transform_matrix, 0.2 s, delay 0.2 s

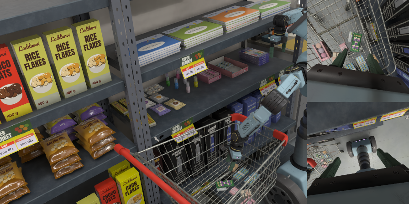R 296 7 1101, 0 0 -100, 0 -100 0, 110. L 101 640 677, 16 19 -97, 82 -57 3, 61. Camera -791 1610 1915, 74 -44 -51, -56 -82 -12
right matrix: 1.000 -0.001 0.000 0.296 -0.001 -1.000 0.001 0.007 0.000 -0.001 -1.000 1.101; gripper: 0.110
left matrix: 0.548 0.821 0.159 0.101 0.800 -0.570 0.186 0.640 0.243 0.026 -0.970 0.677; gripper: 0.061

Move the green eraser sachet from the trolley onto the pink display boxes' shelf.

right matrix: 1.000 -0.001 0.000 0.296 -0.001 -1.000 0.000 0.007 0.000 0.000 -1.000 1.063
left matrix: 0.548 0.821 0.160 0.101 0.800 -0.570 0.186 0.640 0.243 0.026 -0.970 0.638
